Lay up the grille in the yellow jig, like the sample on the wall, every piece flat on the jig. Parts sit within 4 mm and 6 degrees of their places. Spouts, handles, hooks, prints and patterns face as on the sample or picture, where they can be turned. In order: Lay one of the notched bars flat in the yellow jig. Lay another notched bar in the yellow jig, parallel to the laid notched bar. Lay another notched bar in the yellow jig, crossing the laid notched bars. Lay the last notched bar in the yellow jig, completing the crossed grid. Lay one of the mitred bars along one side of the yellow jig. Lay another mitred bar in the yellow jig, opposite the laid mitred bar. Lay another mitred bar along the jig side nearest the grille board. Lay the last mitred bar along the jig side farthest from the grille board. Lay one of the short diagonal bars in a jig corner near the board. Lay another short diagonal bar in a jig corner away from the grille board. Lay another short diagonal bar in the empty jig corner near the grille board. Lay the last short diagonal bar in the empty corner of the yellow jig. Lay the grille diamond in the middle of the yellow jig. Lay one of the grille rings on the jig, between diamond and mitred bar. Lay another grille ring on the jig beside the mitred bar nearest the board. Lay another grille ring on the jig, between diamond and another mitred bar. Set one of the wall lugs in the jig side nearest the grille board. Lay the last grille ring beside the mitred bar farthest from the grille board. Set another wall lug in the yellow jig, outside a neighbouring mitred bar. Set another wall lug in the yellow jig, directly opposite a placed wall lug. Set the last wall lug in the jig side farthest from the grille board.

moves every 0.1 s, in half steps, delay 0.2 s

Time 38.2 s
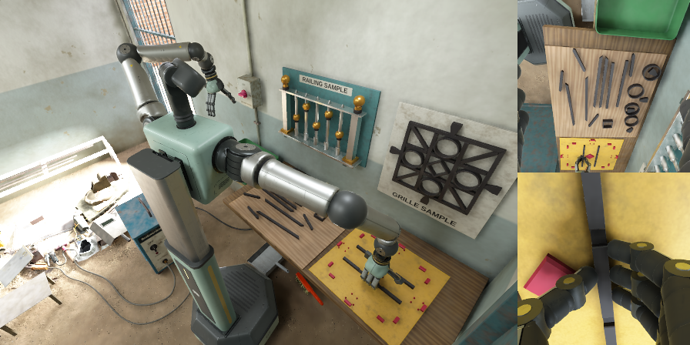C539 R588760384499600499420499440010t500485645i523512647m500513647r477513647e542631366 L438644569517598494574491567126t500576645i523426647m500426647r477426647e352567549

R487460520t500497500i500505500m500504500r500504500
R475460544
R462466573t500497500
R452474597500498500500
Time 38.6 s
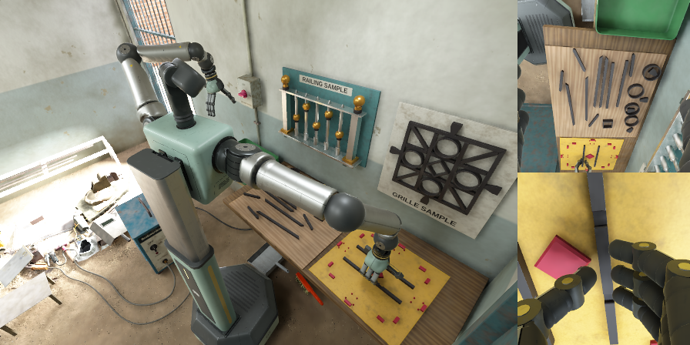C539 R586753387499600500420499440013t500484645i523514647m500514646r477515647e539629362 L438644569517598494574491567126t500576645i523426647m500426647r477426647e352567549

R446484610
R443490615t500499500
R441494614
R441498614
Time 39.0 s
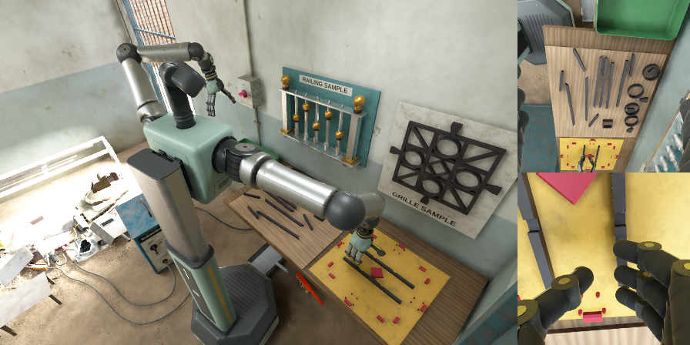C539 R577749408499600500421499439017t500482645i523517647m500516646r477517647e540629363 L438644569517598494574491567126t500576645i523426647m500426647r477426647e352567549

R442498617500498500500
R441498614
R440498616e547514591
R441498614e544514600
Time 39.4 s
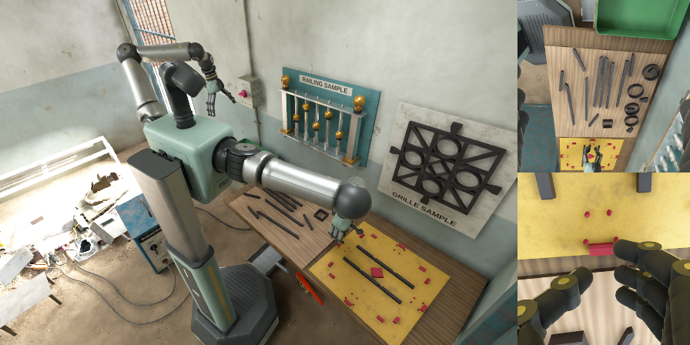C539 R565749433499600499421499438017t500482645i523517647m500516646r477517647e548632374 L438644569517598494574491567126t500576645i523426647m500426647r477426647e352567549

R444494616500498500500e538516609
R440498611e531520613
R444498613e524516621
R443498615
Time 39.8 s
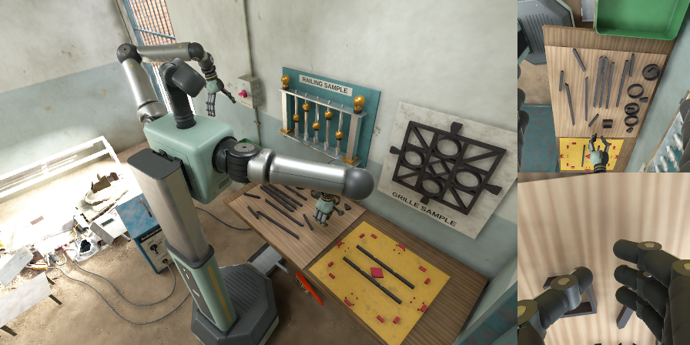C539 R552749459499600499422499438017t500482645i523517647m500517646r477517647e557636394 L438644569517598494574491567126t500576645i523426647m500426647r477426647e352567548

R441498614
R442498612498498499500
R443498615
R444498613
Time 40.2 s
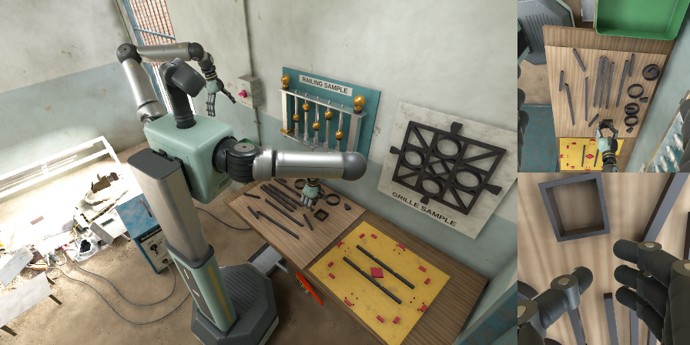C539 R540749484500600499422499437017t500482645i523517647m500517646r477517647e560639419 L438644569517598494574491567126t500576645i523426647m500426647r477426647e352567548

R442500612
R444502609e459510616
R449504600501498498500
R457506589
